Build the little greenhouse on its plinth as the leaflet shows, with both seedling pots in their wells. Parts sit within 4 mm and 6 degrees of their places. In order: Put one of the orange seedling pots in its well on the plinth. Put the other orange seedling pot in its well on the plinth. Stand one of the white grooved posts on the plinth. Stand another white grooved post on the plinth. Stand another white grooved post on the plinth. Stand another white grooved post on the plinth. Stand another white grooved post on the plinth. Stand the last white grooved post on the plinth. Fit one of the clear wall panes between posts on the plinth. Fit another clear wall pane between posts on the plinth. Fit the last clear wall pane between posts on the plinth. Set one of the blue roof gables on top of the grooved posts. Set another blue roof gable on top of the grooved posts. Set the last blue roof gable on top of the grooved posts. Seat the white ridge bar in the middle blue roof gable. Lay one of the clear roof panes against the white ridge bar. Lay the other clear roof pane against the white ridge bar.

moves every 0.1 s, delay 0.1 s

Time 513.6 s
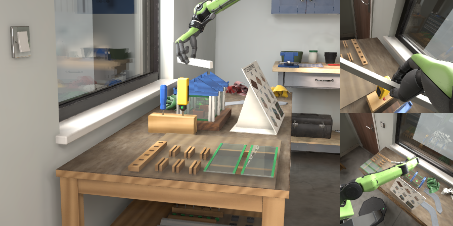C511 R527543743514596478405506468007t515535625i524557626m507557626r490537562e601464738

B499500435
B499500445
R500499499 B500500456
B500500470
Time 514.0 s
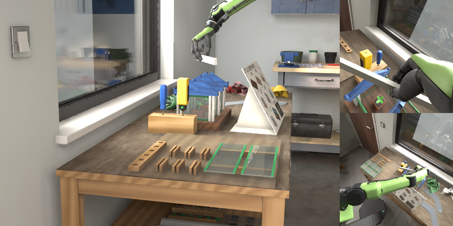C511 R543543773510596475401506485007t515535625i524557626m507557626r490537562e615464755

R499499497 B500500485
R498499496
hold
R500500499
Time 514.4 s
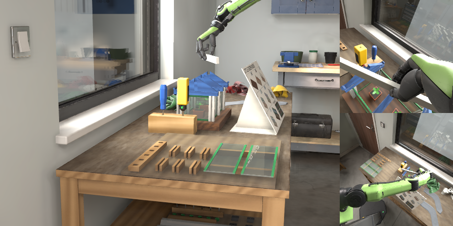C511 R545543776509596475401506487007t515535625i524557626m507557626r490537562e617463757

hold
hold
hold
hold
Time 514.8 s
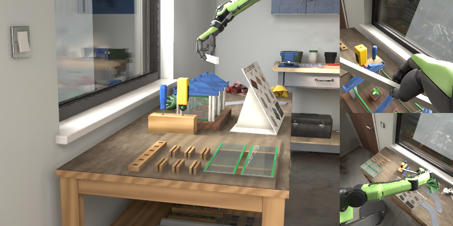C511 R545543776509596475401506487007t515535625i524557626m507557626r490537562e617463757

R499503505500505501500
R498506510501510502500
R497508515501514502500
R497509518501517503500
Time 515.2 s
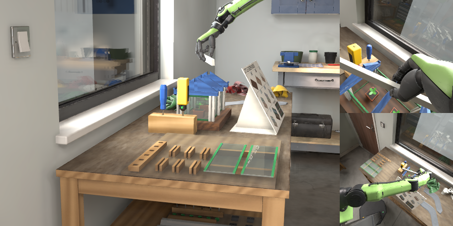C511 R544546780504597475400505500007t515535625i524557626m507557626r490537562e618465758

R498510519501517504500
R498509517501515503500
R499506512500512503500
R500503508500508502500
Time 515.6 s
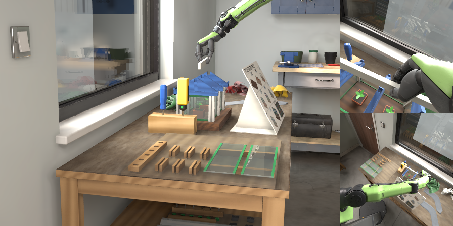C511 R543549787495597476402500522007t515535625i524557626m507557626r490537562e621467759

R500501504500504501500
hold
hold
hold
R500502500
